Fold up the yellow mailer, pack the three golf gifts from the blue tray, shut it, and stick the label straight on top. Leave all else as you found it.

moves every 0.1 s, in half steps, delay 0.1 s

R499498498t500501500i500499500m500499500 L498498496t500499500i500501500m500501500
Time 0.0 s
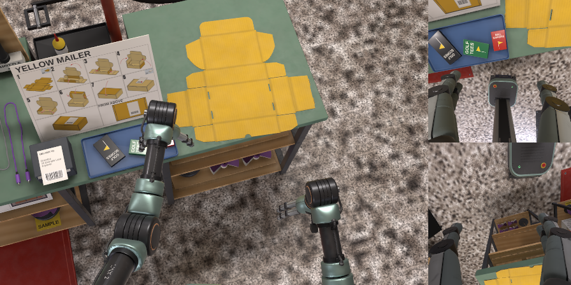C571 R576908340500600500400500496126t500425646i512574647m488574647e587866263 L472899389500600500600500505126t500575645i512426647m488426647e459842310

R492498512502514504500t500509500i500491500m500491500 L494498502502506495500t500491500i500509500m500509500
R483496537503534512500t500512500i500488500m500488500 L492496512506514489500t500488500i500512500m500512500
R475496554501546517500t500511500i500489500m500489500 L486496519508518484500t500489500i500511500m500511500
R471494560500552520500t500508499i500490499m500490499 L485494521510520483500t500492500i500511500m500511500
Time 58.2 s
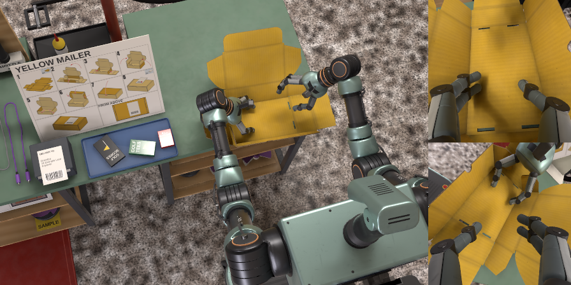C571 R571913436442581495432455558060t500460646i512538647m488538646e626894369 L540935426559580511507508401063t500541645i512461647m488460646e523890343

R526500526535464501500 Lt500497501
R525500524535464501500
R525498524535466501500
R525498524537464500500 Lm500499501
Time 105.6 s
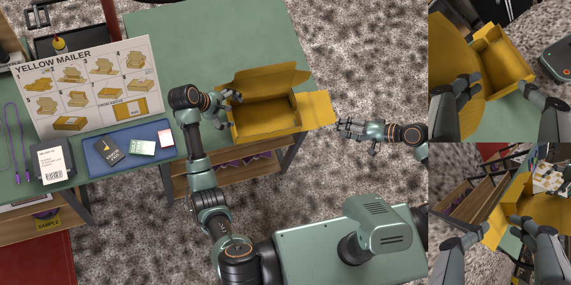C571 R612919410421556526447417517034t500474646i512525647m488525647e689887320 L524907421565574515483533407063t500540645i512461646m488461647e504886338

R500498496 L518508508466460492500
L529522512466460497500
R499498498 L550550516475474508500
L566568518485488517500
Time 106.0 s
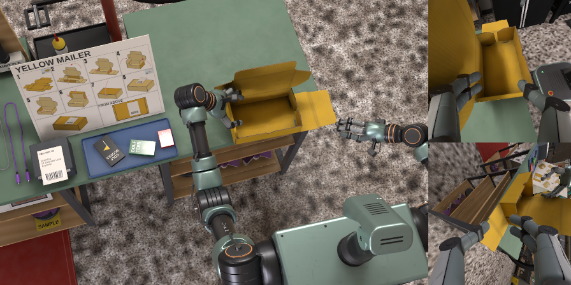C571 R612919409421556526447417517034t500474646i512525647m488525647e689887320 L531913423562577514508512401063t500540645i512461646m488461647e511886339

L548548512495496513500
L519516503
hold
hold
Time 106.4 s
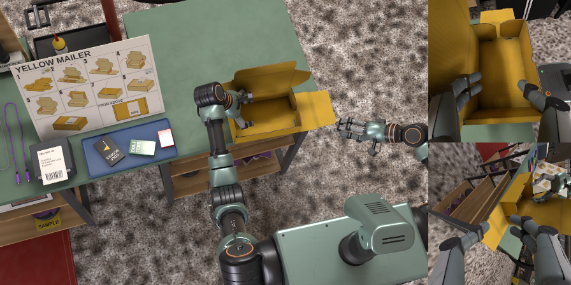C571 R612919409421555526447417517034t500474646i512525647m488525647e689887320 L537919425557581513509509401063t500540645i512461646m488461647e517886340

hold
hold
hold
L498498496
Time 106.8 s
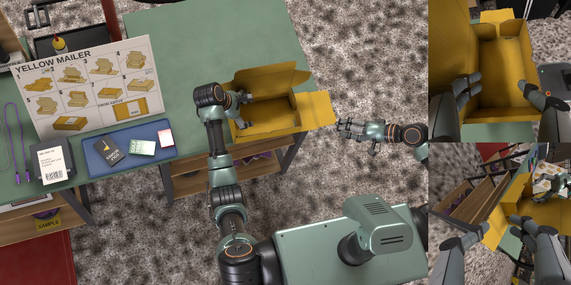C571 R612919409421556526447417517034t500474646i512525647m488525647e689887320 L537919425557581513509510401063t500540645i512461646m488461647e517886340

R497498497
hold
hold
hold
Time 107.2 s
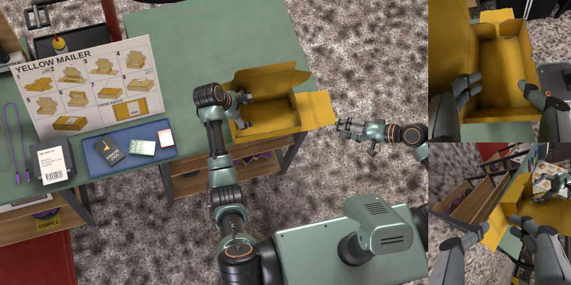C571 R612919409421556526447417517034t500474646i512525647m488525647e688888320 L537919425558581513509510401063t500540645i512461646m488461647e517886340

L506528500
L514556503500502500500
L518566501
L513558501
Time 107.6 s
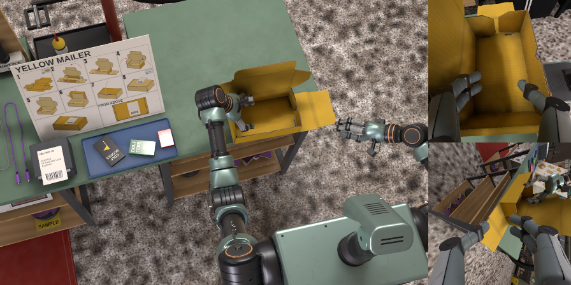C571 R612919409421556526447417517034t500474646i512525647m488525647e688888320 L539929426558581512508509401063t500540645i512461646m488461647e518887340

L506546500
L501532497
L498522496
L498520496
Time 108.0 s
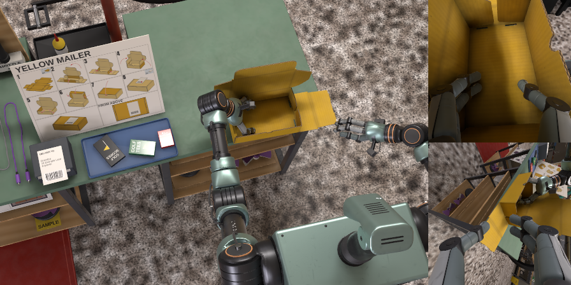C571 R612919409421555526447417517034t500474646i512525647m488525647e688888320 L540935426558580513508509401062t500540645i512461646m488461647e518886340

hold
Lt500501501
hold
Lt500501501
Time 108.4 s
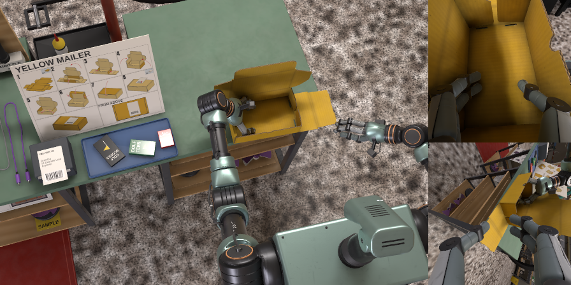C571 R612919409421555526447417517034t500474646i512525647m488525647e688888320 L540935426558580512508509401062t500541645i512461646m488461646e518886341

R497502499501500502500 L498520496
R495516498504504516500
R494534496509510533500 Lm500498500
R504550500514518538500 Lt500501501
